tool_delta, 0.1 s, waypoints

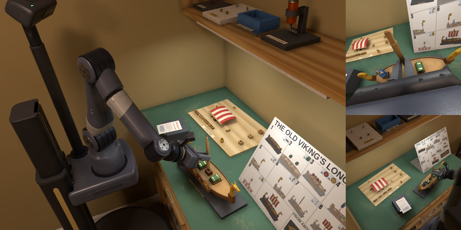R 38 732 788, 72 58 39, 47 1 -88, 11. Base. Camera 891, -7 56 83, 99 12 0

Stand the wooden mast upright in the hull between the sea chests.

R500497502499499498489 B500500500
